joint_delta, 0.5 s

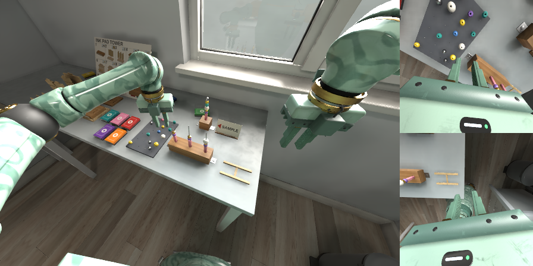R joints 136 47 -108 121 -100 102 -142, 440 -188 212, 0 1 -100, 0 -100 -1, 26. L joints 90 39 -70 95 124 -126 107, 559 211 109, 0 -1 -100, 17 -99 1, 26. Torso joints 205. Base. Camera 206 11 475, 66 9 -74, 14 -99 0

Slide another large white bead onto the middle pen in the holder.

R500500500500500500500500 L403505530468378570402500 B500500500
